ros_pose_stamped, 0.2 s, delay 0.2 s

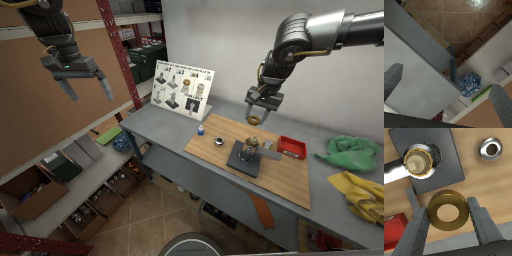R 525 -273 202, -1 1 -100, 60 80 0, 48. L 542 327 309, 0 0 -100, 0 100 0, 110. Base. Camera 132 -3 541, 72 -3 -70, -4 -100 0
right_pose: {position: {x: 0.5250, y: -0.2726, z: 0.2023}, orientation: {x: -0.315, y: -0.949, z: -0.002, w: 0.004}}
right_gripper: {position: 0.0484}
left_pose: {position: {x: 0.5415, y: 0.3275, z: 0.3090}, orientation: {x: 0.000, y: 1.000, z: 0.000, w: 0.000}}
left_gripper: {position: 0.1100}
base: {forward: 0.0000, left: 0.0000, turn_left: 0.000}

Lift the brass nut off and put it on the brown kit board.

right_pose: {position: {x: 0.5912, y: -0.2832, z: 0.1278}, orientation: {x: -0.422, y: -0.907, z: 0.002, w: 0.001}}
right_gripper: {position: 0.0364}
left_pose: {position: {x: 0.5419, y: 0.3274, z: 0.3089}, orientation: {x: 0.000, y: 1.000, z: 0.000, w: 0.000}}
base: {forward: 0.0002, left: 0.0000, turn_left: 0.000}
